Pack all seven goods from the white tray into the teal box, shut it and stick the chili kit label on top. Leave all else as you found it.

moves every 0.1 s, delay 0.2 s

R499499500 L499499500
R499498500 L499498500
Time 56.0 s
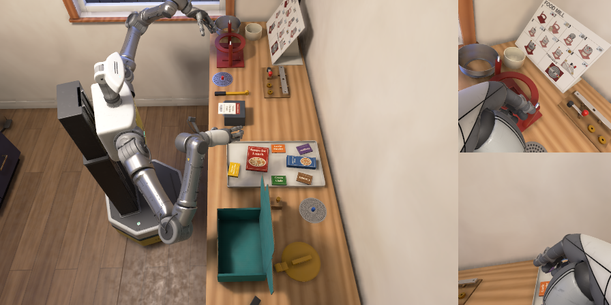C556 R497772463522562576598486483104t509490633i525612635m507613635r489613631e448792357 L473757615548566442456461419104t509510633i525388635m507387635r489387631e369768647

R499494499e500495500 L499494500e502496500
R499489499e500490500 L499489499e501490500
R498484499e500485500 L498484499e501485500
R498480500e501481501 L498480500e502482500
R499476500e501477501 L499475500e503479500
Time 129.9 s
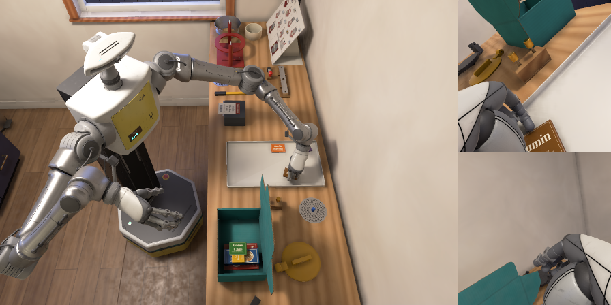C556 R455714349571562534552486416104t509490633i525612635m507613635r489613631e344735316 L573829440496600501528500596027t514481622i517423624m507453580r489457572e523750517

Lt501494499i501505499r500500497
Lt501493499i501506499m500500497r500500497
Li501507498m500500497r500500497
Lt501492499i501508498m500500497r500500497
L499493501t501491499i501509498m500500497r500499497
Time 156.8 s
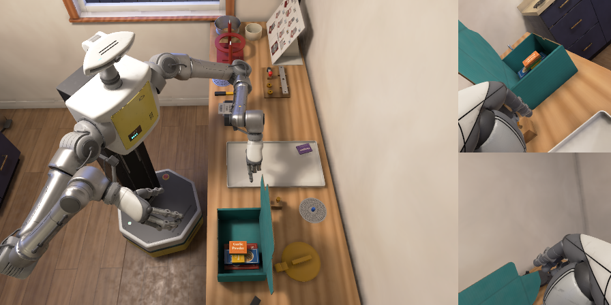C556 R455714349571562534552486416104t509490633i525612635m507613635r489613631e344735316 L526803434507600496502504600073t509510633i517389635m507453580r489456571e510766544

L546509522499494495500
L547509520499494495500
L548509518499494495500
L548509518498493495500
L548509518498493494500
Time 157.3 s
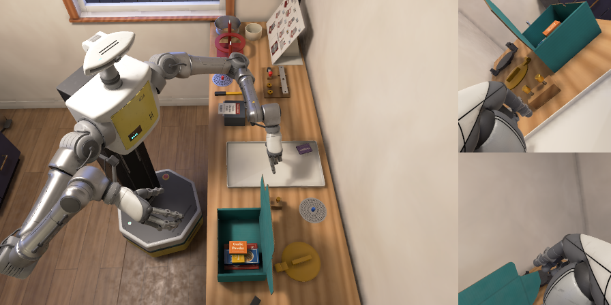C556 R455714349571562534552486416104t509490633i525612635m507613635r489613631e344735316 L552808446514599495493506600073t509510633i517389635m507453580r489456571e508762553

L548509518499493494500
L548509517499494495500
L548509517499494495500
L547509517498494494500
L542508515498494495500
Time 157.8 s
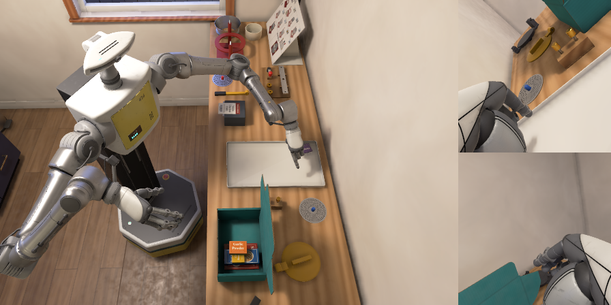C556 R455714349571562534552486416104t509490633i525612635m507613635r489613631e344735316 L578813456523597494482510598073t509510633i517389635m507453580r489456571e508762552

L532506512499495496500
L520503507500497497500
hold
hold
L498499500
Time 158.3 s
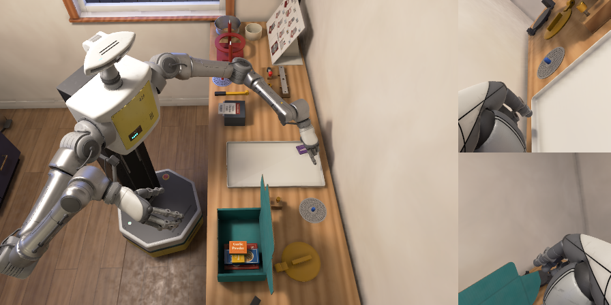C556 R455714349571562534552486416104t509490633i525612635m507613635r489613631e344735316 L597817462529595495475513596073t509510633i517389635m507453580r489456571e511763546

hold
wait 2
L499499499
L498499498
hold
hold
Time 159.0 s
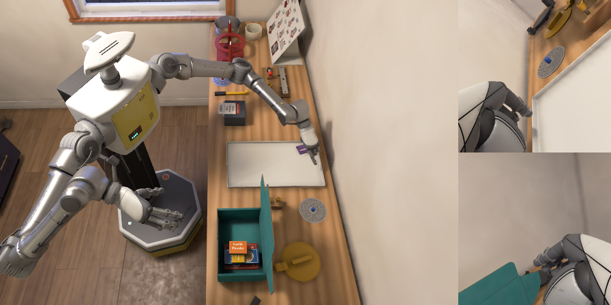C556 R455714349571562534552486416104t509490633i525612635m507613635r489613631e344735316 L596817461530595495475513596073t509510633i517389635m507453580r489456571e511763546

hold
L499509500
L499518500500499500500
L498521500
L499517500
L498509495
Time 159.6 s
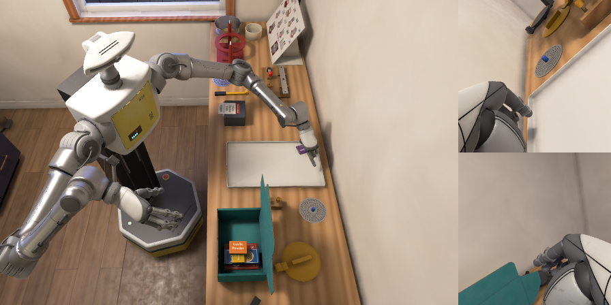C556 R455714349571562534552486416104t509490633i525612635m507613635r489613631e344735316 L596821461530595495474513596073t509510633i517389635m507453580r489456571e510765544

L496502490
L496501487
L496501486
L496501487t500497501
L496500488
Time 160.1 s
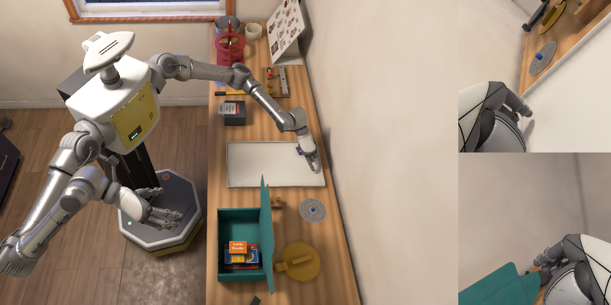C556 R455714349571562534552486416104t509490633i525612635m507613635r489613631e344735316 L595825457530595496474513596075t508512632i517389635m507453580r489456571e510768541

L497500493t501496501
hold
Lt500497501
Lt501496501
L499499501t501493502i499502501
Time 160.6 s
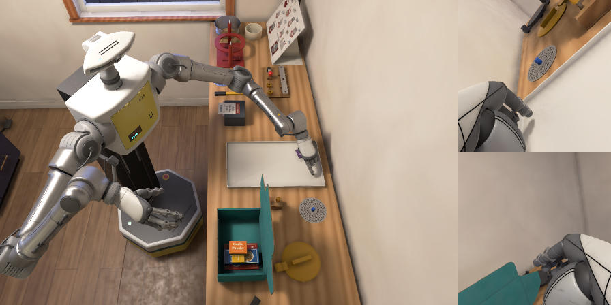C556 R455714349571562534552486416104t509490633i525612635m507613635r489613631e344735316 L594825452530595496474512596074t509512632i517389635m507453580r489456571e511769538

L499491503499500501500t501491501i499505500
L499483506499500503500t502489501i500509501
L498484512500499506500t502490500i500510500
L496490517500499509500t502490499i500510500
L496495520501500511500t502490496i500510497
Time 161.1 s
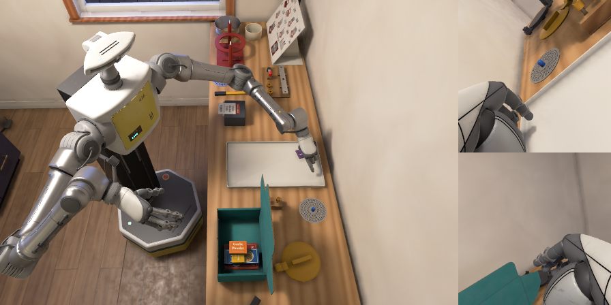C556 R455714349571562534552486416104t509490633i525612635m507613635r489613631e344735316 L594821454527596495473512596059t510500634i516397636m507453580r489456571e511768540

L497497521501500512500t502490493i500510493
L496498520501499512500t503490490i500510490
L496498520501499512500t502494494i500507493
L496497518501500510500t501497496i500504495
L497497514501500508500t500498498i500503498
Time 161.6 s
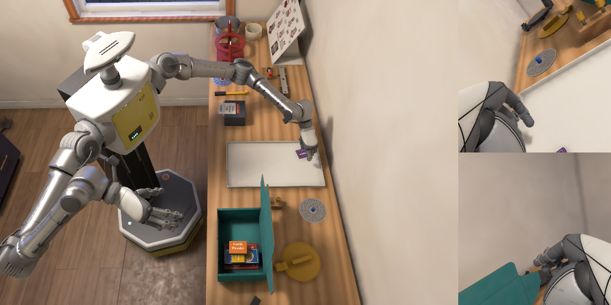C556 R455714349571562534552486416104t509490633i525612635m507613635r489613631e344735316 L591820464507600497470505595034t514484625i516415627m507453580r489456571e513761543

L498499509501500505500i500502498
hold
Lt499500502i500503499
Lt500496501i501505499m500500498r500500498
L499500501t500502501i500496502m500500501r500500501
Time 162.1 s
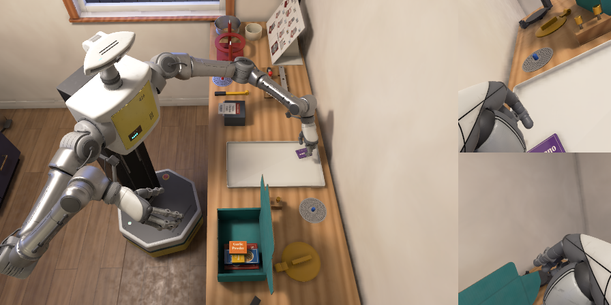C556 R455714349571562534552486416104t509490633i525612635m507613635r489613631e344735316 L590820469497600498470501595029t514481623i517419623m507453580r489456571e514759543

L502509504500499500500t499504502i499492505m500500501r500500501
L505519507500498500500i499491505
L504523506
L501520503
L499512501t500501501
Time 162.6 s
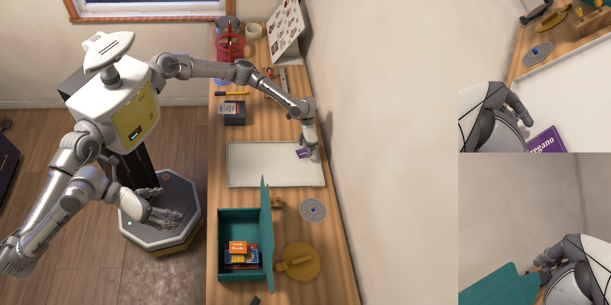C556 R455714349571562534552486416104t509490633i525612635m507613635r489613631e344735316 L592825471497600498469501595036t514485626i516413628m507453580r489456572e514761541

L499503500
hold
Lt499502501
Lt500499498i500502498
Lt501496495i500505495
Lt501496496i500505496
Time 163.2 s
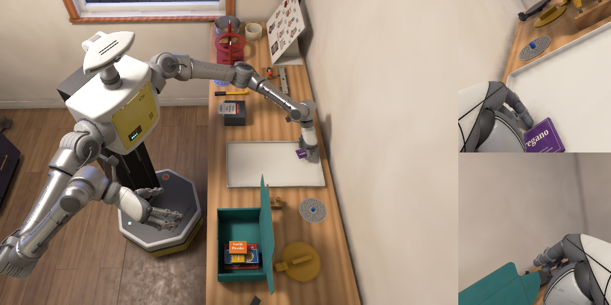C556 R455714349571562534552486416104t509490633i525612635m507613635r489613631e344735316 L592829471497600498469501595036t513485627i516412628m507453580r489456572e513763539

Li501505498
Li500505500
Lt500499500i500504500
Lt500498500i500505500
Lt501496500i501506500
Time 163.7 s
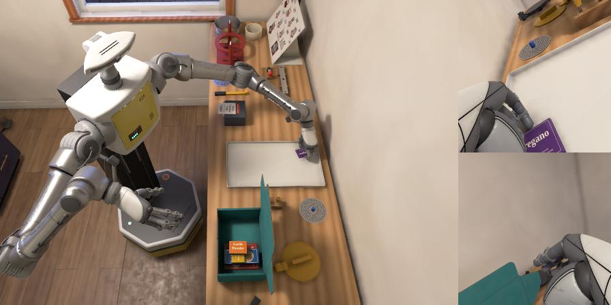C556 R455714349571562534552486416104t509490633i525612635m507613635r489613631e344735316 L592830471497600498469501595029t514481622i517420624m507453580r489456572e513763539

Lt500499500i500502499
Lt500496500i501504498m500500498r500500498
Lt500495500m500500496r500500497
Lt500495499i500505499r500500497
Lt500495499i500505499m500500497r500500497
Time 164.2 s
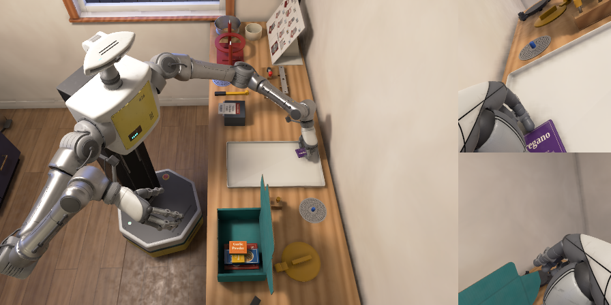C556 R455714349571562534552486416104t509490633i525612635m507613635r489613631e344735316 L592829471497600498469501595027t515481623i517423623m507453579r489456571e513763539

Lt500495499m500500497r500500497
Lt500494499i501506499m500500497r500500497
L499498501t500492498i501507498m500500497r500499497
L499489501t500491498i501508498m500500497r500499497
L498476500
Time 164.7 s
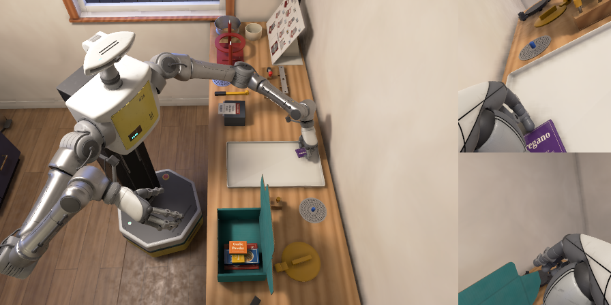C556 R455714349571562534552486416104t509490633i525612635m507613635r489613631e344735316 L592829471497600498469501595026t515480623i517423624m507453574r489456566e513763539

L491464496500501500500t500491498i501509497m500500497r500499497e503483512
L482459492500503500500
L468469486500505500500t500491498m500499497r500499498
L457481480499506499500
L452490477499507499500
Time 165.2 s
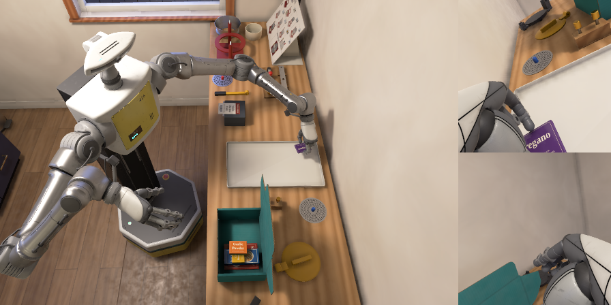C556 R455714349571562534552486416104t509490633i525612635m507613635r489613631e344735316 L587814469498600499471500596026t515480622i517423624m507453570r489454561e514757545

L451490477499507500500
L451491476500507500500
L450491477500508500500
L450490477499508500500
L451490477499508500500
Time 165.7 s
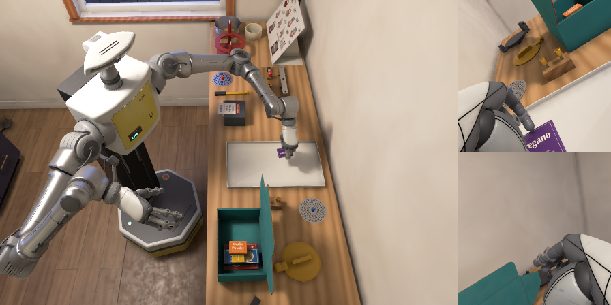C556 R455714349571562534552486416104t509490633i525612635m507613635r489613631e344735316 L562809457500600499483501599027t515480622i517423624m507452568r489454561e510756554

L451491476499507500500
L452491475500507500500
L454491473500507500500
L456491470499506500500
L459492466499505500500
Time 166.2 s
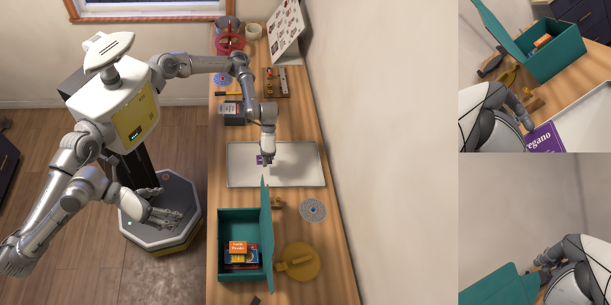C556 R455714349571562534552486416104t509490633i525612635m507613635r489613631e344735316 L536804443501600499497501600027t515480622i517423624m507452568r489454561e509759553

L463491462500505500500
L468492458500504500500
L472493455500503501500
L477494452
L482494450
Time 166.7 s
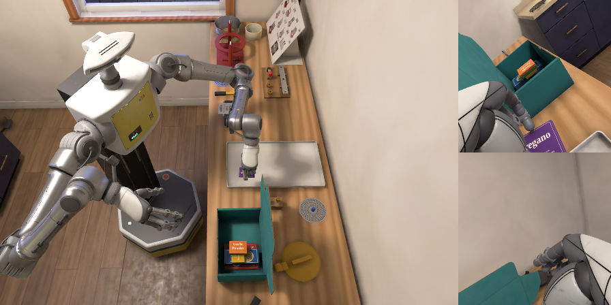C556 R455714349571562534552486416104t509490633i525612635m507613635r489613631e344734316 L517800423501600499505501600027t515480622i517423624m507452568r489454561e513765538

L488495449
L492496449499499501500
L495496448499498501500
L497496448499497501500
L498496448499497500500
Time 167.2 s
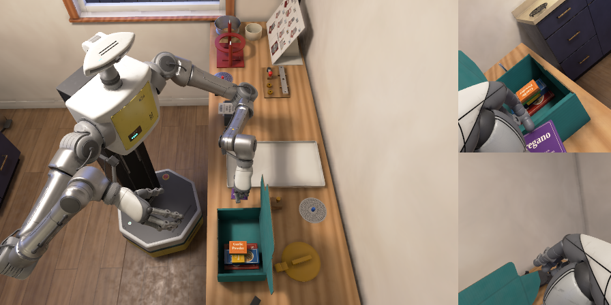C556 R455714349571562534552486416104t509490633i525612635m507613635r489613631e344734316 L509798395499600499505501600027t515480622i517423624m507452568r489454561e516769509

L499497448499497500500
L498497448499497500500
L498497448499497501500
L499497448
L499502451499498500500
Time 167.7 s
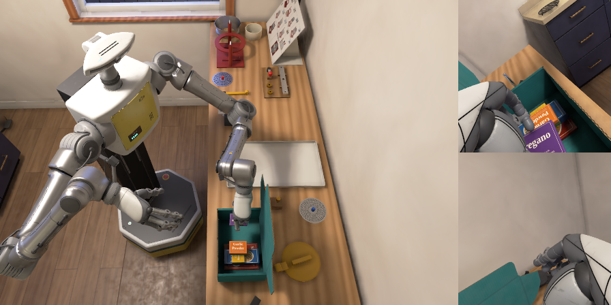C556 R455714349571562534552486416104t509490633i525612635m507613635r489613631e344734316 L508797366497600500501500600027t515480622i517423624m507452568r489454561e513766481

L499519464499498500500
L500535481499498499500
L501537494
L501528501
L501515503
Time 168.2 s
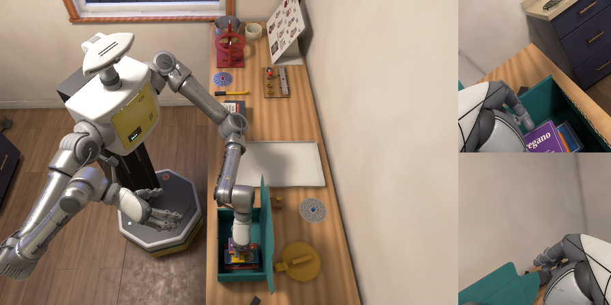C556 R455715349571562534552486416104t509490633i525612635m507613635r489613631e344734315 L507806346496600500498500600027t515480622i517423624m507452568r489454561e503763460

L501505502
L500500501
hold
hold
hold
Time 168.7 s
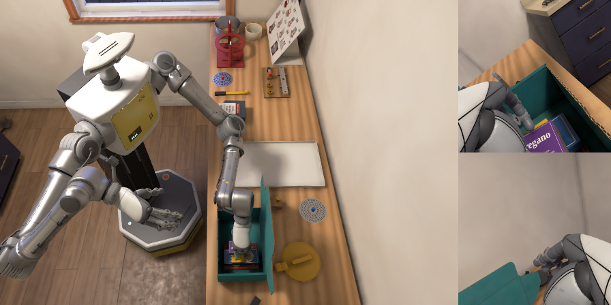C556 R455714349571562534552486416104t509490633i525612635m507613635r489613631e344734315 L507812346497600499497501600027t515480622i517423624m507452568r489454561e501767460

L500498503
L500498503
hold
L500499502
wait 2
Lt501495500i501505499
Lt500499500i500501500
Lt500501500i500499500
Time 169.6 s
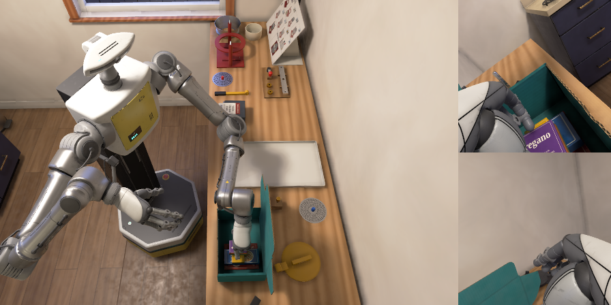C556 R455714349571562534552486416104t509490633i525612635m507613635r489613631e344734315 L507812347497600499497501600027t515480622i517423624m507452568r489454561e501767460

hold
Lt500502500i500498500
Lt499503502i499495500m500501503r500501503
Lt498506506i499492504m500501507r500501506
Lt498506506i499492505m500502508r500502507
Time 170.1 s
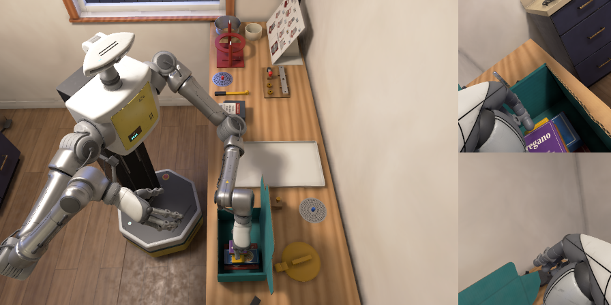C556 R455714349571562534552486416104t509490633i525612635m507613635r489613631e344734315 L507812347497600499497501600028t514481622i517422624m507452568r489454561e501767460

Lt499502502m500500507r500501506
Lm500500505r500501504
L499494502r500500503
L499483502m500500502
L500471503499501500500r500500501
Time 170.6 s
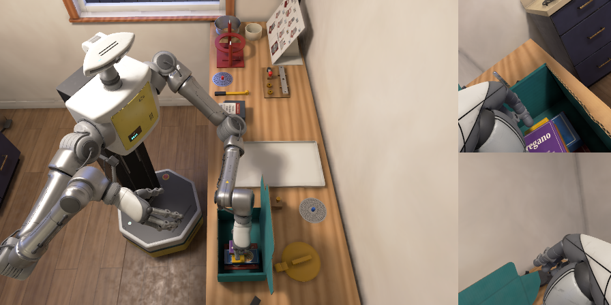C556 R455714349571562534552486416104t509490633i525612635m507613635r489613631e344734315 L507812347497600499497501600037t513486627i516412629m507453578r489456569e501767460

L500462508499505498500e513481504
L500463513497509496500e516482510
L500472518496512494500
L501481522495515493500
L501484523495516493500
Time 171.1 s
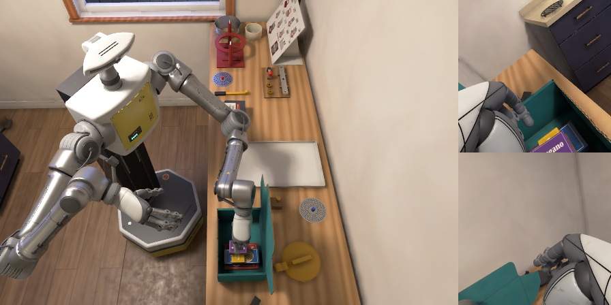C556 R455714349571562534552486416104t509490633i525612635m507613635r489613631e344734315 L507798349500600497504503600037t513486627i516412629m507453580r489456571e507761463

L501484522495516493500
L501484522495516493500
L501484523495516493500
L501484523495516493500
L501484522495516493500
